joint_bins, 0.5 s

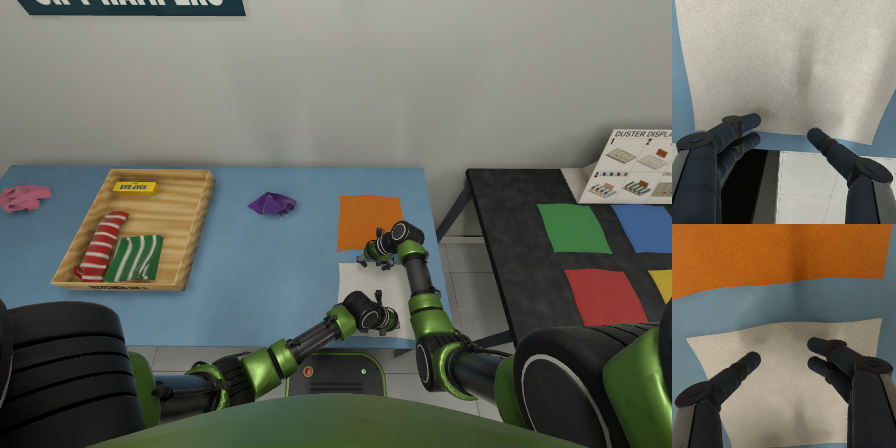R joints -3 3 77 40 -79 87, 469 -138 48, 0 -2 -100, -3 -100 2, 49, tips 0 -34 145, 12 33 146, -12 33 147. L joints -58 -5 86 27 -50 134, 257 -130 48, 0 2 -100, -3 -100 -2, 49, tips 0 34 145, 12 -33 147, -12 -33 147. Torso joints 801. Base. Head 0 60. Camera 99 -1 990, 50 0 -87, 0 -100 0

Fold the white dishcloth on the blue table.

129 133 107 131 138 116 100 128 128 128 128 128 128 128 128 128 127 133 108 132 141 124 101 128 128 128 128 128 128 128 128 128 128 128 128 128 128 128
